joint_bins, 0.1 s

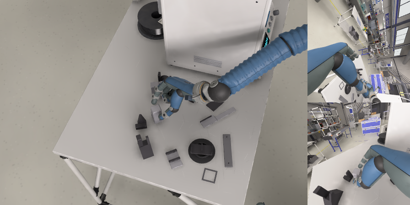R joints 89 23 67 68 40 48 -39, 1001 -173 1098, 49 42 -76, 64 -77 -1, 34, tips 26 33 198, 27 116 200, 11 70 119, -18 65 106. L joints 142 61 6 142 -33 51 62, 617 261 1322, 59 -81 3, -75 -53 40, 154, tips 26 17 196, 37 -167 198, 7 -168 200, -22 -169 194. Torso joints 478. Camera 669 531 2386, 24 -48 -85, -94 -32 -9

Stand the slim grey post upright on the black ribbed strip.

127 127 128 126 128 127 128 56 128 128 128 128 128 128 128 128 128 128 128 128 128 128 128 128 128 128 128 255 128 128 128 128 128 128 128 128 128 128 128 128 128
